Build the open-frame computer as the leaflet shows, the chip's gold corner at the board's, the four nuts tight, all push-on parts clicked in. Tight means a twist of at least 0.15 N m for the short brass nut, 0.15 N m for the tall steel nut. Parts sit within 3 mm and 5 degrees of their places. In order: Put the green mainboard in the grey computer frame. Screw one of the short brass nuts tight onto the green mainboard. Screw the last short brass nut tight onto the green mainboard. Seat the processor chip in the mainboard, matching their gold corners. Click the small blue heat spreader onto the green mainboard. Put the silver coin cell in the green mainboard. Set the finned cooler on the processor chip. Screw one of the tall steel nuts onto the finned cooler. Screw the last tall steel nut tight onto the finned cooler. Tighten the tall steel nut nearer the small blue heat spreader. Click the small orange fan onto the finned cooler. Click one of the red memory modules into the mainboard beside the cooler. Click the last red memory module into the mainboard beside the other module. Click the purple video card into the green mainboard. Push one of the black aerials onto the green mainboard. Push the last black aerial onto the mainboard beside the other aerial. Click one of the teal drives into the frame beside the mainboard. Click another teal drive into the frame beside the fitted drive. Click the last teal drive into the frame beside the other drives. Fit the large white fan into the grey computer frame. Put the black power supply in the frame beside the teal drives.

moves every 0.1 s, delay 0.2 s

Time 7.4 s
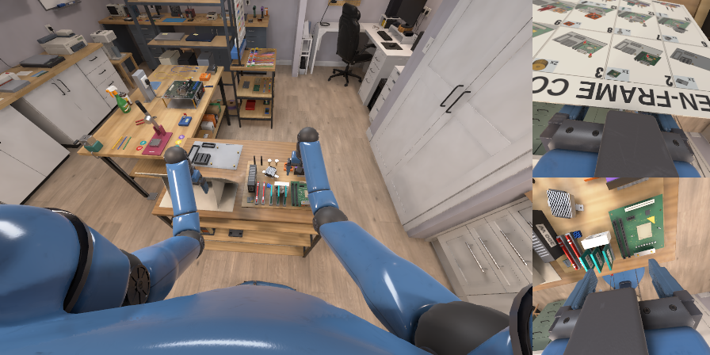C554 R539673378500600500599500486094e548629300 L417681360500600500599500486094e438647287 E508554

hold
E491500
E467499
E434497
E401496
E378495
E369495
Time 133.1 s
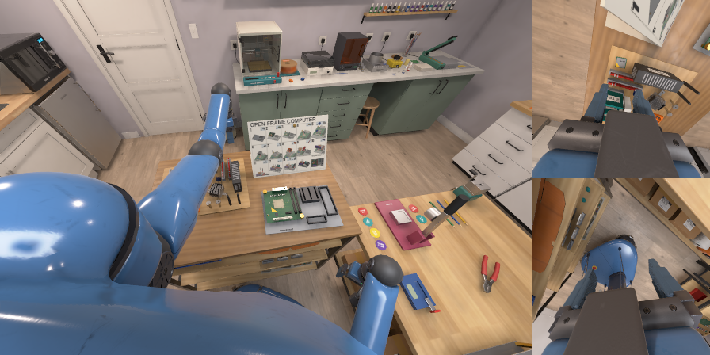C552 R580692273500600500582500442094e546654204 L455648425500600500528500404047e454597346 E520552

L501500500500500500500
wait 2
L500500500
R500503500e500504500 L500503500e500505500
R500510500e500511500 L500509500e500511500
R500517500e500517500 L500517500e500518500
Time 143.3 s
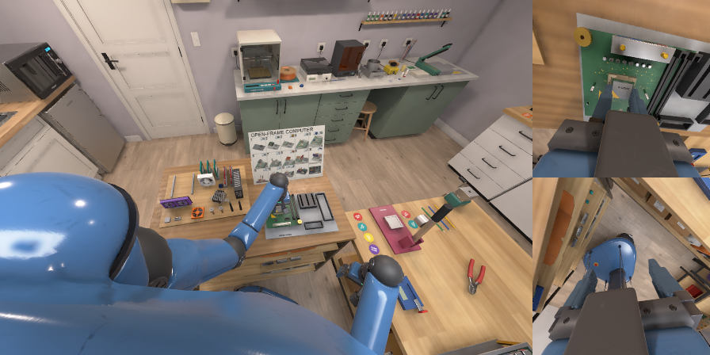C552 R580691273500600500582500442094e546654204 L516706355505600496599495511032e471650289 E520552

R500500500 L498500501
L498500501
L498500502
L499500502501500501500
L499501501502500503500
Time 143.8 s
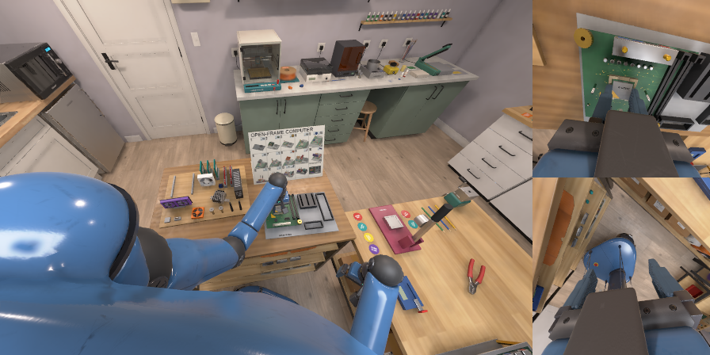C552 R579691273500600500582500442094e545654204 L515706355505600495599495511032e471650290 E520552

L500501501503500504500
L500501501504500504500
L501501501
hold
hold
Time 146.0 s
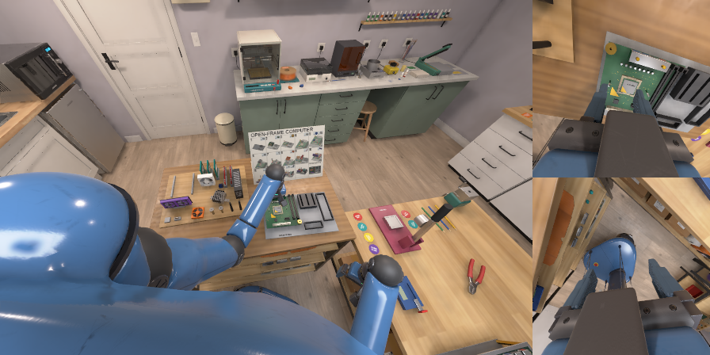C552 R579691273500600500582500442094e545654204 L502692362501600500594500533039e468650292 E520552

L454492523500477501500
L453492524500477500500
L453493524500477500500
L453495523500477501500
L453497524500477501500
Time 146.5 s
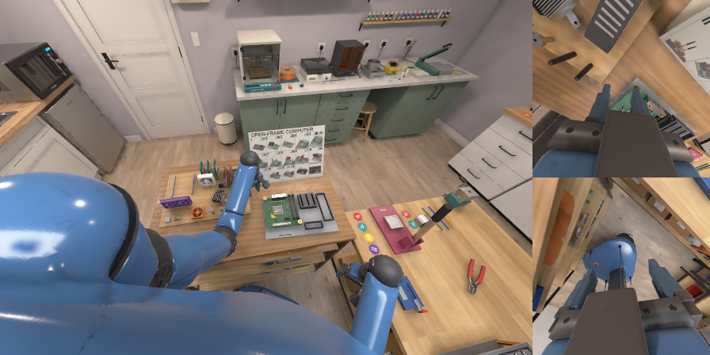C552 R580691273500600500582500442094e545654204 L479688374501600500573500568039e461647299 E520552

L453499524500477501500
L453500524500477501500
L453500524501477500500
L454502523501477500500
L459508521500479501500
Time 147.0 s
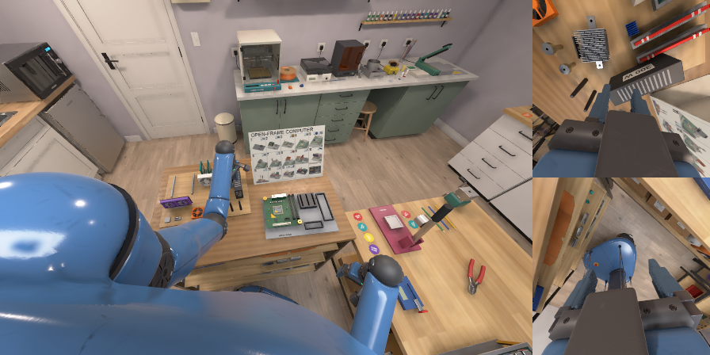C552 R580691273500600500582500442094e545654204 L450687389501600500532500595039e452641310 E520552

L466514518500483501500
L478523512501489500500
L489529506501495500500
L497525501
L500516500501500501500
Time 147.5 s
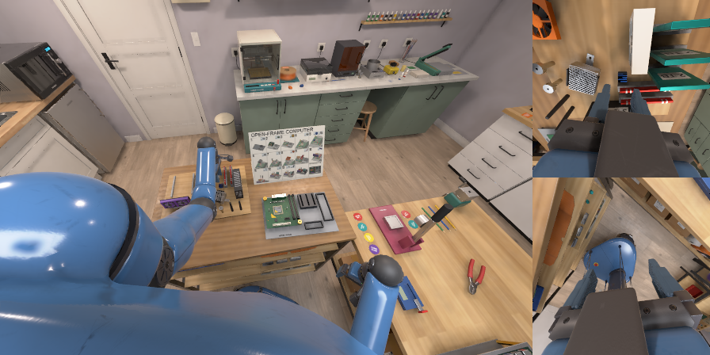C552 R580691273500600500582500442094e546654204 L434697397501600499505501600039e445635318 E520552

L501508499
hold
hold
L500500500
hold
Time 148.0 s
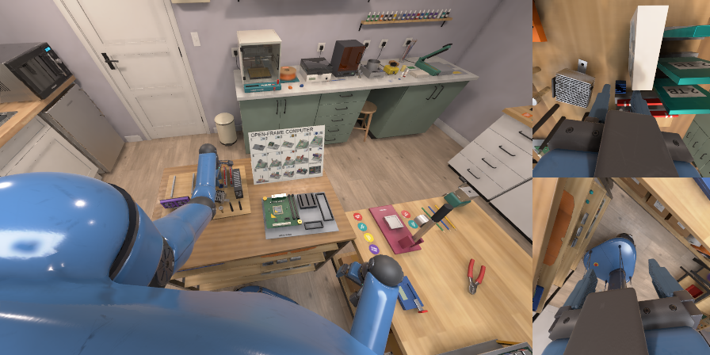C552 R580691273500600500582500442094e546654204 L434702397500600500505500600039e445635318 E520552

L500502500500498500500
L500505499500495500500
L500510498500492500500
L500514497500490500500
L500514498500492500500
L500512499
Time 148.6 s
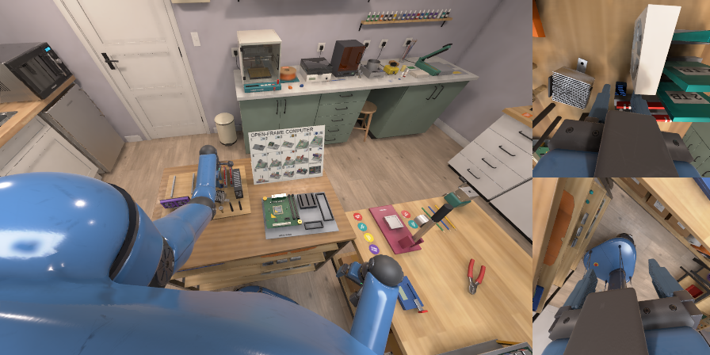C552 R580691273500600500582500442094e545654204 L434705396500600500495500600039e445635318 E520552

L500507500500499500500
hold
L500500500
L500500499500500500461
hold
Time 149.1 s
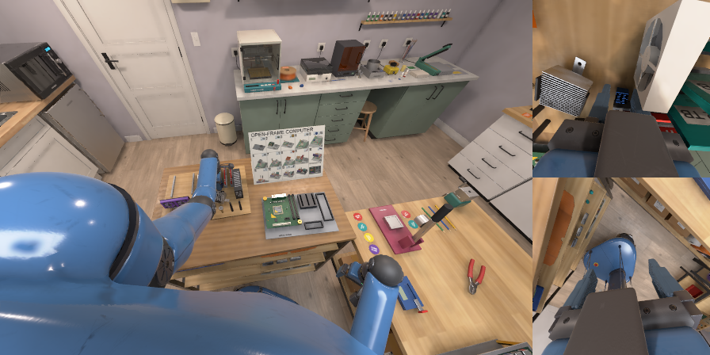C552 R580691273500600500582500442094e545654204 L434710396500600500490500599039e445635319 E520552

hold
hold
hold
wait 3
L500493500
L500485500
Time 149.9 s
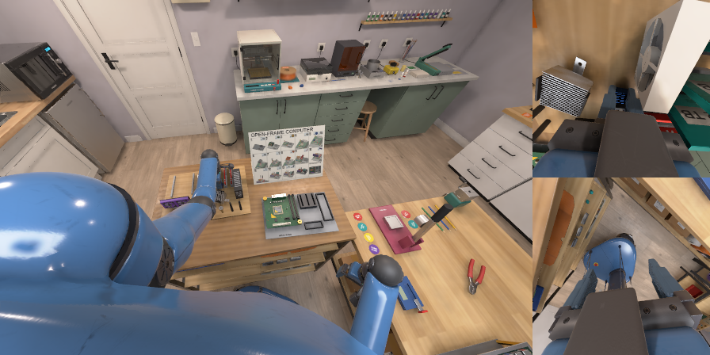C552 R580691273500600500582500442094e546654204 L434710396500600500490500599021e445635319 E520552

L500476500
L501469499
L505465497
L511465492
L522471484
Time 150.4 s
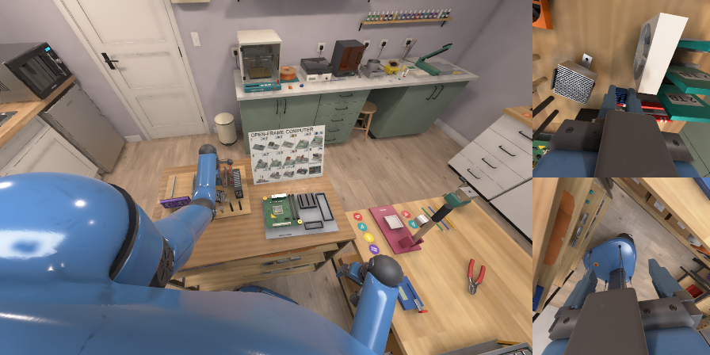C552 R580691273500600500582500442094e546654204 L434696395500600500490500599021e446637316 E520552

L534478477
L541486472
L544491469
L544496469
L544502469500499499500
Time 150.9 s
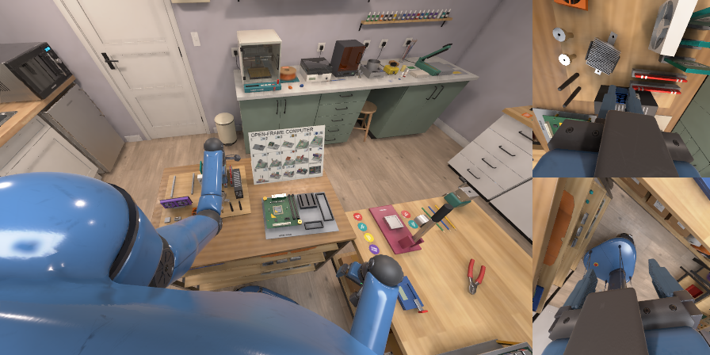C552 R580691273500600500582500442094e546654204 L450685384500600500490500599021e453645305 E520552

L544507470
L544509470
L544510469499500500500
L543510469
L543510470
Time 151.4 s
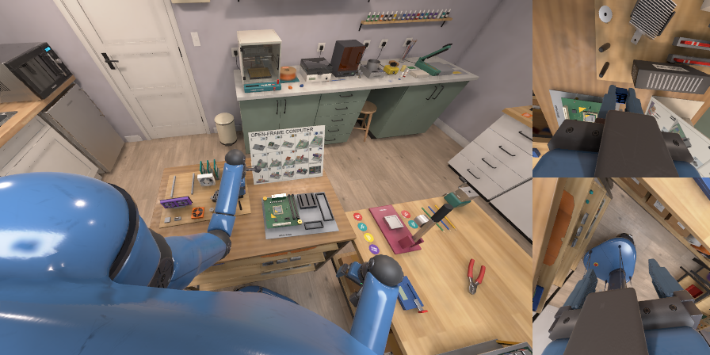C552 R580691273500600500582500442094e546654204 L475687367500600500489500599021e461651291 E520552

L543510470
L543511470
L542512471500499499500
L538515474
L532517478
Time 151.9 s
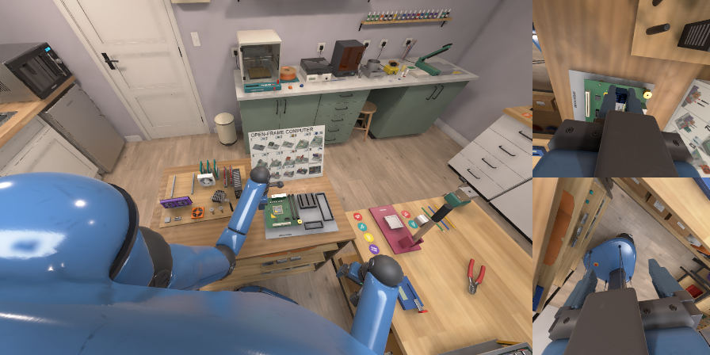C552 R580691273500600500582500442094e546654204 L501694349500600500488500599021e464653280 E520552

L520516486
L509514494
L502508499
hold
hold
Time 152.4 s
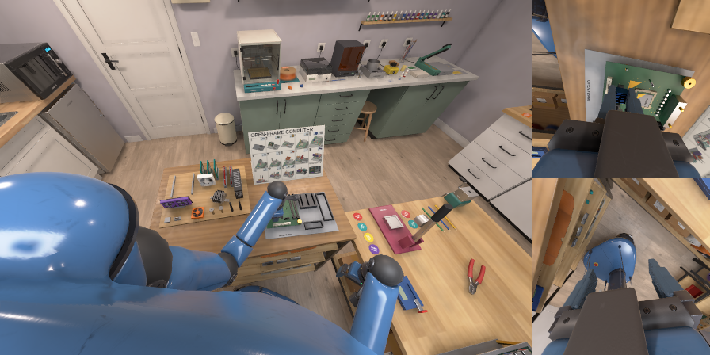C552 R579691273500600500582500442094e545654204 L511701342500600500488500599021e465654277 E520552

hold
L500503500
L501506500500501500500
L500506500
L500504500
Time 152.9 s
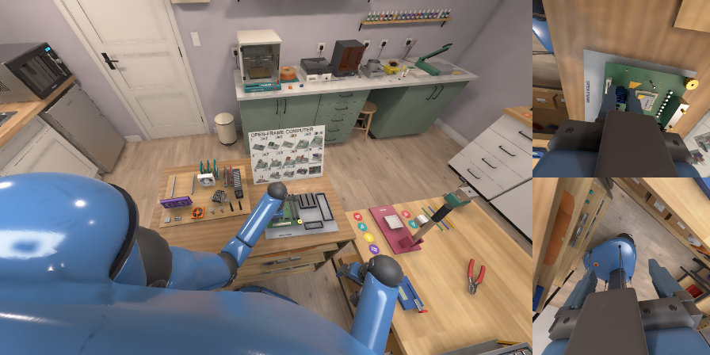C552 R580691273500600500582500442094e545654204 L511703342500600500489500599021e465654277 E520552

L500503500
L500503500
L500503500
L500503500
hold
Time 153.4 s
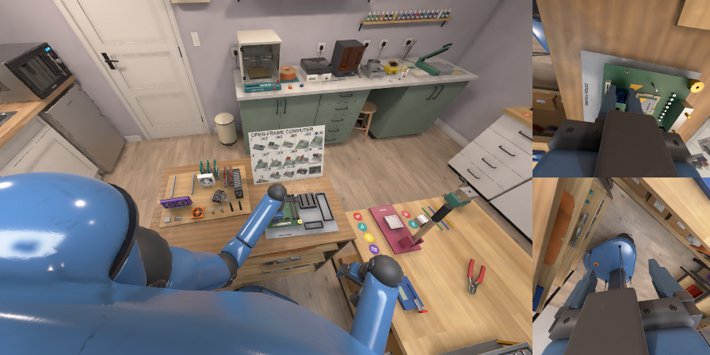C552 R580691273500600500582500442094e546654204 L511705342500600500489500599021e465654277 E520552

hold
hold
L500505500
L500507500
L500510500
L500512500
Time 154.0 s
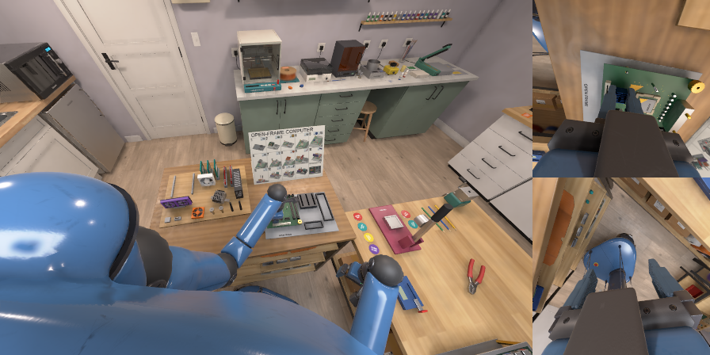C552 R580691274500600500582500442094e546654205 L511705343500600500489500599021e466654278 E520552

L500512500
L500511500
L500506500
L500501500
L500498500
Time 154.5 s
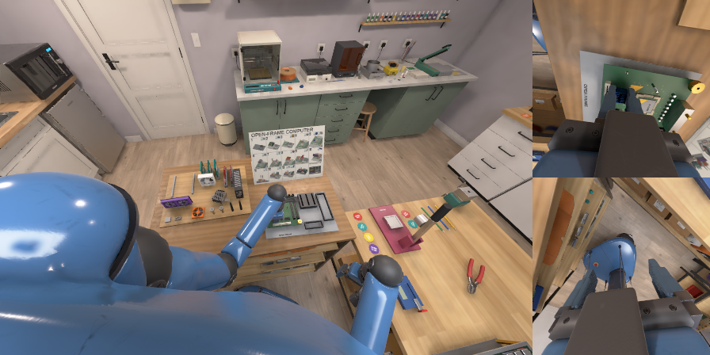C552 R580691274500600500582500442094e546654205 L511705343501600500489500599021e465654278 E520552

L501495500
hold
hold
hold
hold
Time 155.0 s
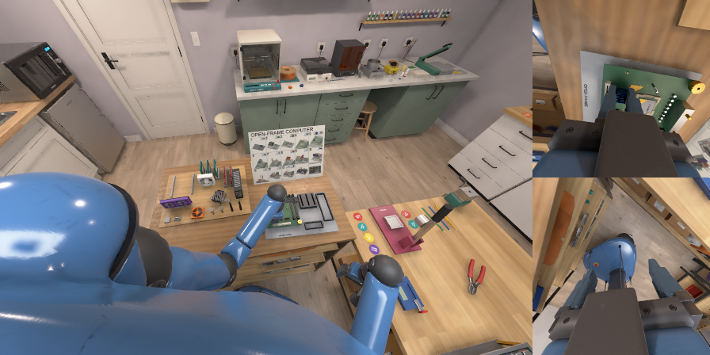C552 R580691273500600500582500442094e546654204 L511704342500600500489500599021e465654277 E520552

hold
hold
hold
hold
L499500499
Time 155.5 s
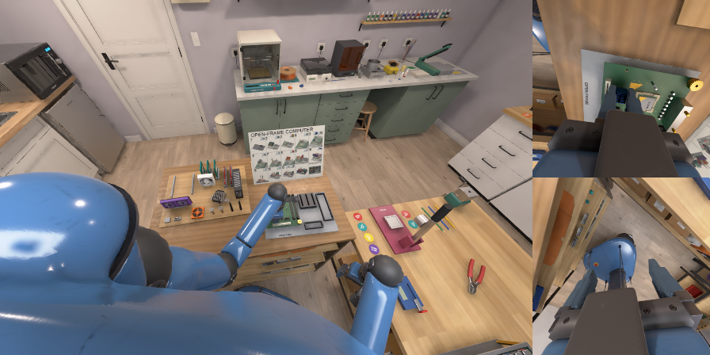C552 R580691273500600500582500442094e545654204 L511704342500600500489500599021e465654277 E520552

hold
hold
L499500499
hold
hold
hold
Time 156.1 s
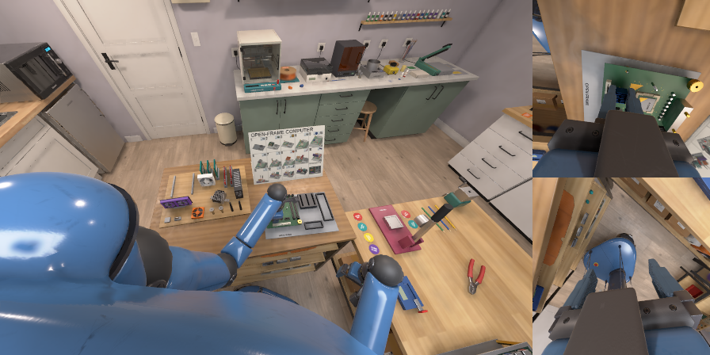C552 R580691273500600500582500442094e545654204 L511704342500600500489500599021e465654277 E520552

L500497500
L500496500
L500497500
hold
hold
hold
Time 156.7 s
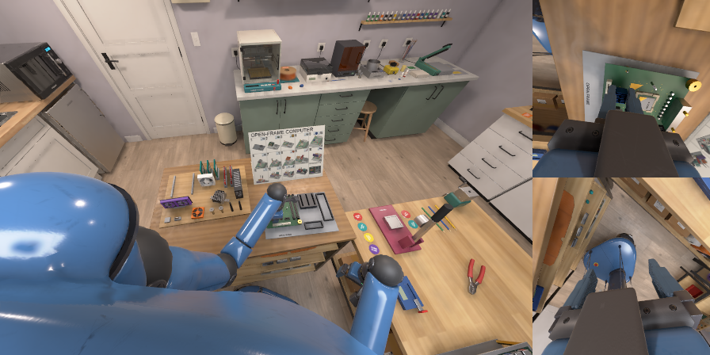C552 R580691273500600500582500442094e545654204 L511703342500600500489500599021e465654277 E520552

hold
hold
hold
L501500500
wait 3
L500496500
L500494500
L500498500
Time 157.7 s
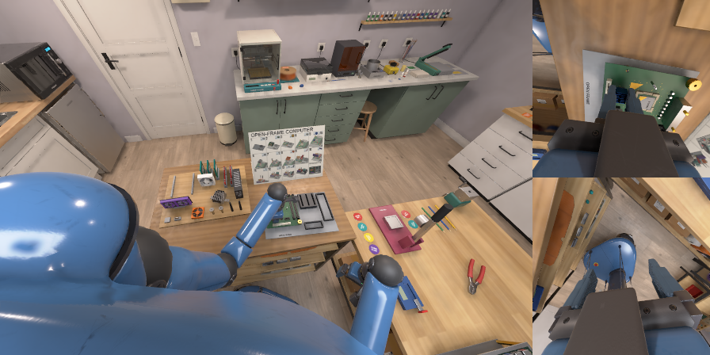C552 R580691273500600500582500442094e545654204 L511703342500600500489500599021e465654277 E520552

L500502500
hold
hold
hold
L500502501
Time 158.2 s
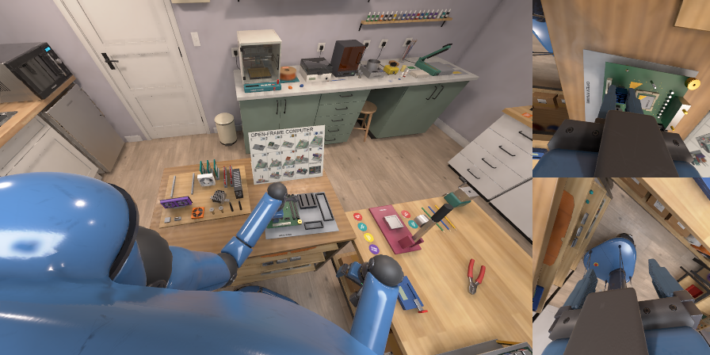C552 R580691273500600500582500442094e545654204 L511702342500600500489500599021e465654277 E520552

L499504501
L499504500
L500504500
L500503500
L500502500
L500503500
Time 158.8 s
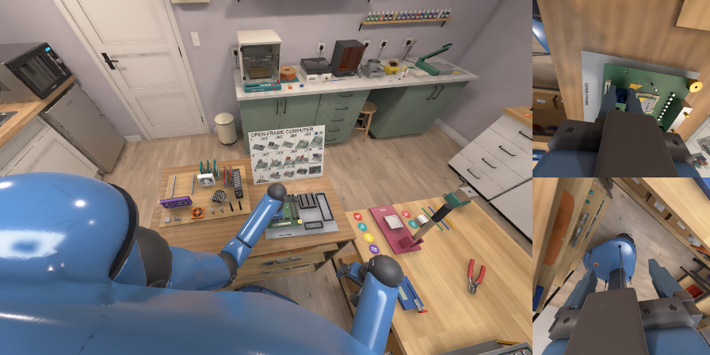C552 R580691273500600500582500442094e545654204 L511704342500600500489500599021e465654277 E520552

L500503500
hold
hold
L500505500
L500508500
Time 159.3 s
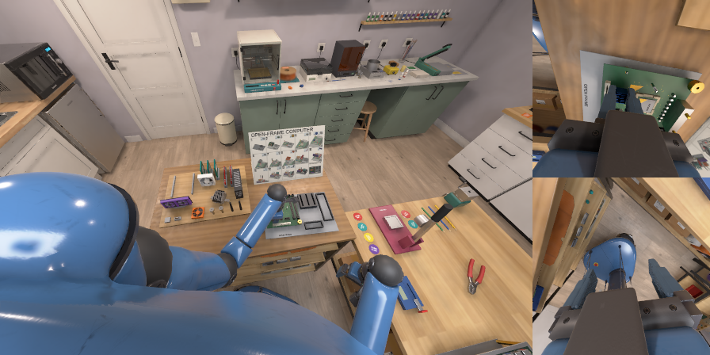C552 R580691274500600500582500442094e546654204 L511705343500600500489500599021e465654278 E520552

L500511500
L500514500
hold
hold
hold
L500507500
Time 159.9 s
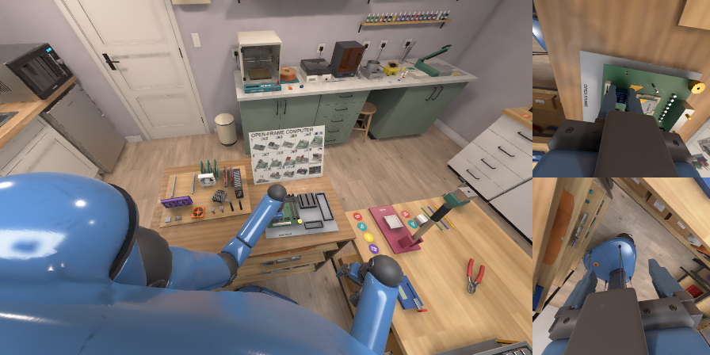C552 R580691274500600500582500442094e546654205 L511705344501600500489500599021e466654279 E520552

L500501500
L500498500
L500496500
L500495500
hold
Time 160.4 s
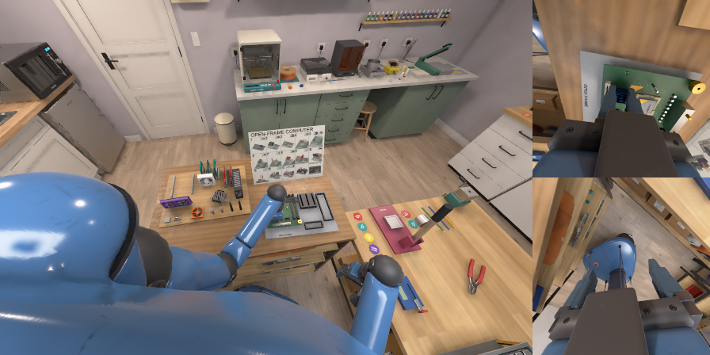C552 R579691273500600500582500442094e545654204 L511705342500600500489500599021e465654276 E520552

hold
hold
hold
hold
hold
hold
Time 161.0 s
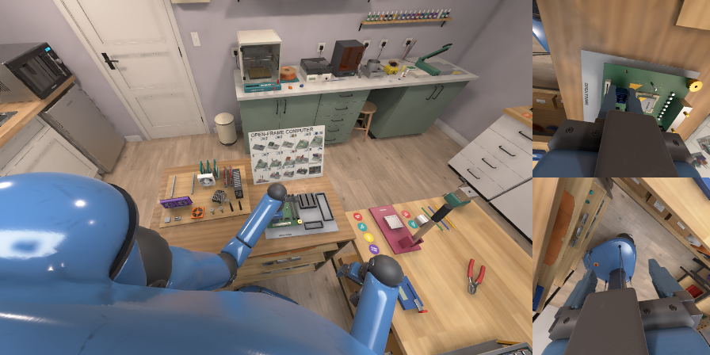C552 R580691273500600500582500442094e546654204 L511704343500600500489500599021e465654277 E520552

hold
L500495500
L500491500
hold
L500501500
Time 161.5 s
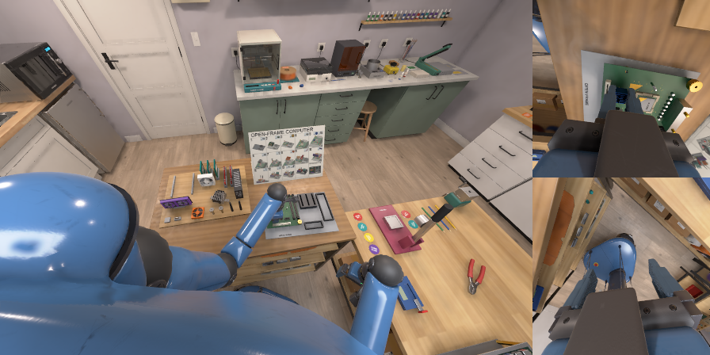C552 R580691273500600500582500442094e546654204 L511702343500600500489500599021e465654277 E520552

L500503500
hold
hold
hold
L500501499500499500500
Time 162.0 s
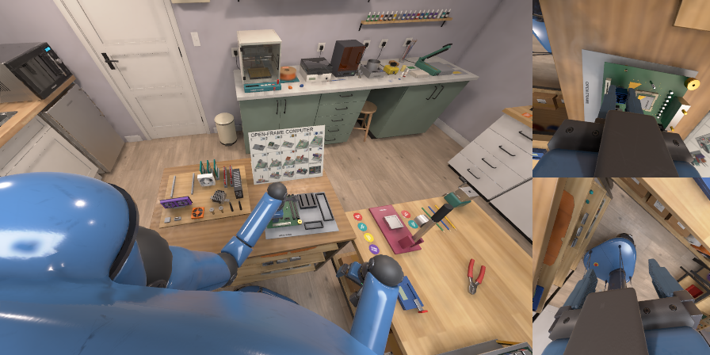C552 R580691273500600500582500442094e546654204 L511702343500600500489500599021e465654277 E520552

L500502499
L500503499
L500504500
L500504500
L500502500
L500502500
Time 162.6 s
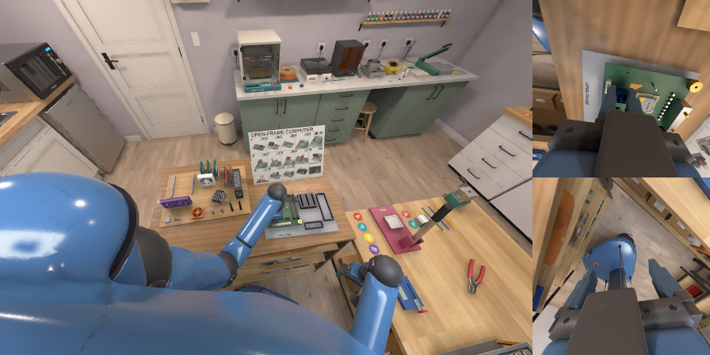C552 R580691273500600500582500442094e546654204 L511704342500600500488500599021e465654277 E520552

L500503500
hold
hold
L500504500
L500506500
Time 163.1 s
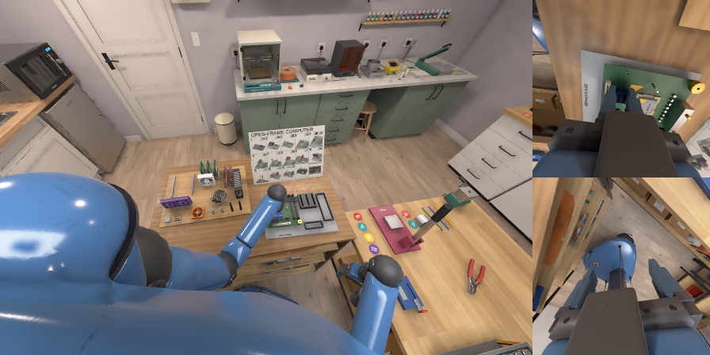C552 R580691273500600500582500442094e546654204 L511705343500600500488500599021e465654277 E520552

L499508500
L499511500
L499513500
L500514500
hold
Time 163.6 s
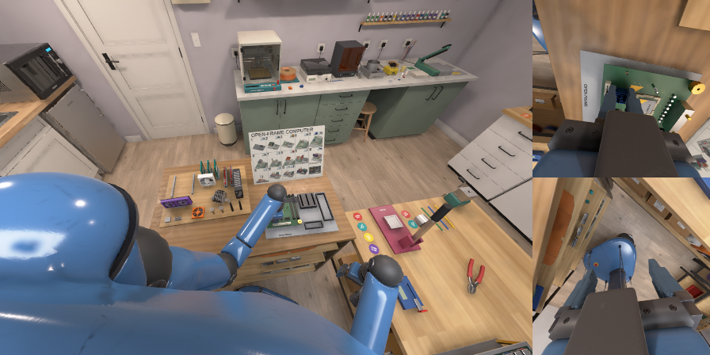C552 R580691274500600500582500442094e546654205 L511705344501600500488500599021e466654279 E520552

hold
hold
L500507500
L500501500
L500498500
L500496500
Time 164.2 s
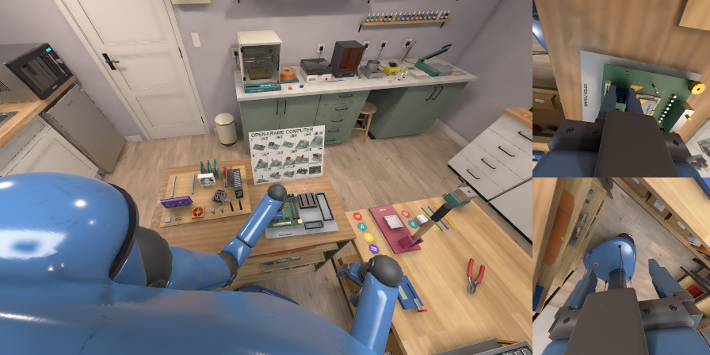C552 R580691273500600500582500442094e546654204 L511705343500600500488500599021e465654277 E520552

L500495500
hold
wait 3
L500498500
L500500500500500500511
L500501500
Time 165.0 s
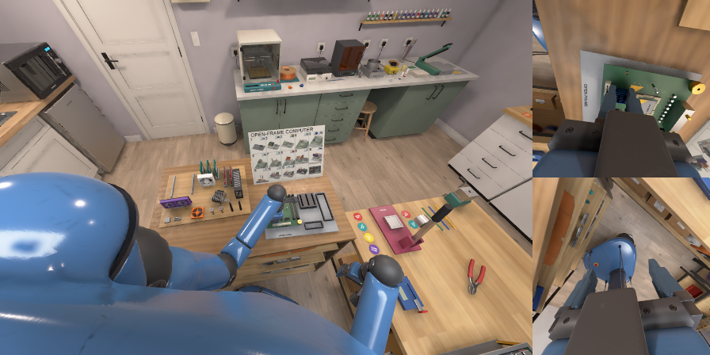C552 R580691273500600500582500442094e545654204 L511705342500600500488500599021e465654277 E520552

hold
hold
hold
hold
hold
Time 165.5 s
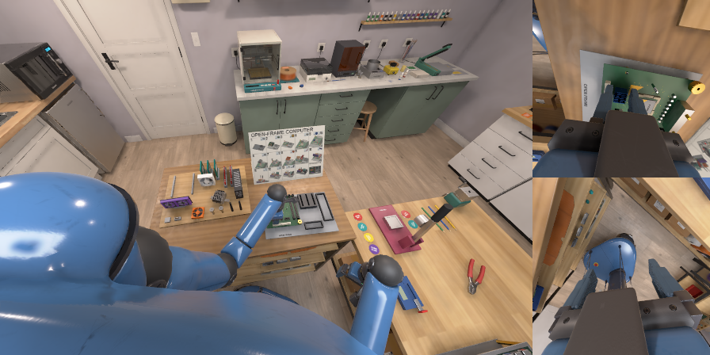C552 R580691273500600500582500442094e545654204 L511705342500600500488500599032e465654277 E520552

hold
L500494499
L498487499500500500484
L492482500
L482480500
L468486501
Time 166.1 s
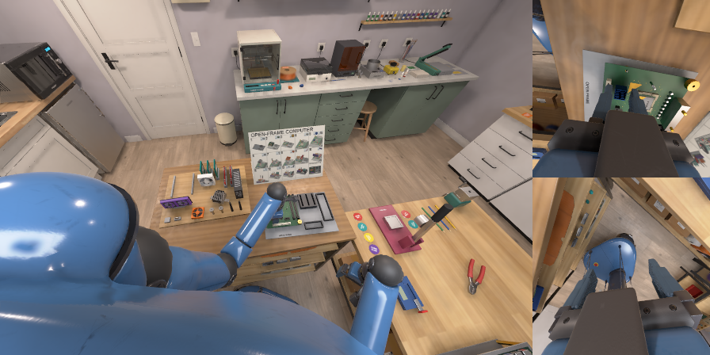C552 R579691273500600500582500442094e545654204 L509700342500600500488500599025e465654277 E520552

L455494501500499501500
L449498501
L447499501
L447499502500499500500
L447498502
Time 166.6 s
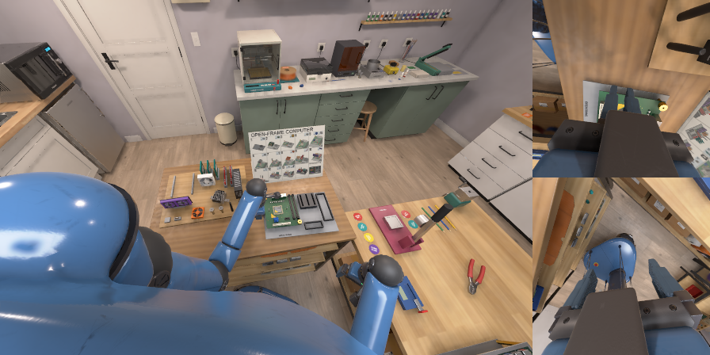C552 R580691273500600500582500442094e546654204 L482696343501600500487500599016e458656270 E520552

L447498502
L447499502500499501500
L447499501
L446499501
L446499502500499501500
